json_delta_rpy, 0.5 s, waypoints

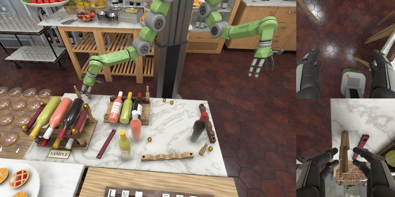R 106 -787 83, -13 -51 -85, 97 -24 0, 37, tips 18 -27 147, 18 26 146, -18 26 147, -18 -27 147. L 550 243 267, 40 4 -92, 13 -99 1, 126, tips 18 74 147, 18 -74 147, -18 -74 147, -18 74 147. Base. Camera 976 -662 809, -64 26 -73, 37 93 0

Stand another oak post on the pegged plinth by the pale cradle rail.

{"right": {"position": {"x": -0.1, "y": 0.8, "z": -16.6}, "rotation": {"roll": 0.5, "pitch": 0.0, "yaw": 0.1}, "grip": 0.06, "thumb": {"thumb_x": 0.0, "thumb_y": 18.2, "thumb_z": -4.4}, "index": {"index_x": 0.0, "index_y": -22.6, "index_z": -6.7}, "middle": {"middle_x": 0.0, "middle_y": -24.0, "middle_z": -6.7}, "ring": {"ring_x": 0.0, "ring_y": 24.0, "ring_z": -6.7}}, "left": {"position": {"x": 0.1, "y": 0.8, "z": -0.2}, "rotation": {"roll": -0.1, "pitch": 0.0, "yaw": 0.0}}, "base": {"forward": 0.1, "left": 0.0, "turn_left": 0.0}}
